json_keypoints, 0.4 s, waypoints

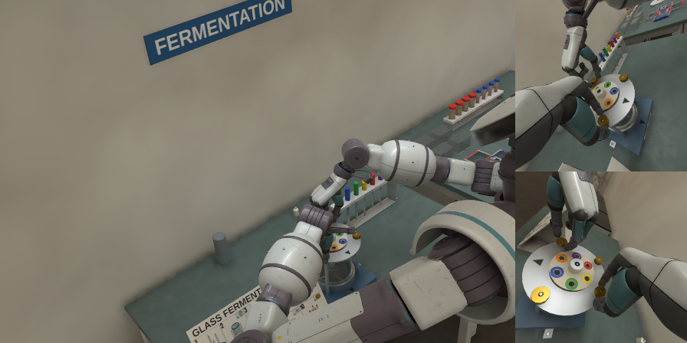R 676 -18 209, 1 0 -100, 35 94 1, 14, tips 20 34 153, 25 82 154, 8 55 82. L 560 103 215, 0 0 -100, -75 66 0, 15, tips 21 -34 153, 23 -84 154, 9 -54 85. Base. Camera -386 929 1378, 70 -46 -55, -61 -78 -12
{"right": {"points": [673.9, -18.2, 328.6, 669.7, -33.8, 208.5, 681.6, -2.1, 208.7], "thumb": [20.4, 34.2, 152.6], "index": [24.5, 82.1, 153.9], "middle": [8.5, 54.9, 81.9]}, "left": {"points": [559.4, 103.1, 335.2, 546.6, 114.3, 215.2, 572.6, 91.4, 215.2], "thumb": [20.9, -33.8, 152.7], "index": [22.7, -83.7, 154.5], "middle": [9.1, -54.0, 85.1]}, "base": [0.0, 0.0, 0.000]}

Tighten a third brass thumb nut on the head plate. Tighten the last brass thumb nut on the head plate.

{"right": {"points": [677.4, -19.1, 331.9, 682.2, -33.4, 211.6, 671.9, -0.9, 212.2], "thumb": [21.2, 34.2, 153.0], "index": [22.9, 83.9, 154.6], "middle": [8.5, 54.4, 93.1]}, "left": {"points": [556.8, 102.4, 330.9, 542.6, 105.2, 210.7, 575.2, 103.3, 211.2], "thumb": [21.2, -36.0, 153.0], "index": [22.8, -81.1, 154.8], "middle": [8.1, -54.0, 93.1]}, "base": [-0.2, -0.3, 0.000]}
